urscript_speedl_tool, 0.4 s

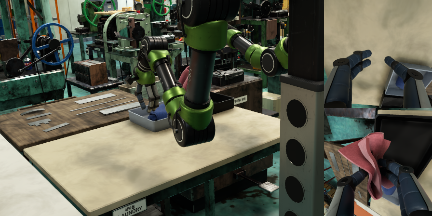R 138 397 1841, -33 90 28, 67 43 -61, 8, tips 0 -17 146, 12 8 146, -12 8 147. L -84 429 1420, 0 100 1, -63 0 78, 28, tips 0 23 145, 12 -22 147, -12 -22 147. Base. Camera 581, -2 29 96, 100 7 0

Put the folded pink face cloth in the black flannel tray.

speedl(in_tool([-0.016, 0.162, 0.128, -0.28, 0.02, 0.04]), a=5) # right
rq_move(254) # right
set_thumb([0.000, 0.000, 0.000]) # right
set_index([0.000, 0.000, 0.000]) # right
set_middle([0.000, 0.000, 0.000]) # right
speedl(in_tool([0.000, 0.000, 0.000, 0.00, 0.00, 0.00]), a=5) # left
rq_move(198) # left
set_thumb([0.000, 0.000, 0.000]) # left
set_index([0.000, 0.000, 0.000]) # left
set_middle([0.000, 0.000, 0.000]) # left
set_base([0.000, 0.000, 0.000])
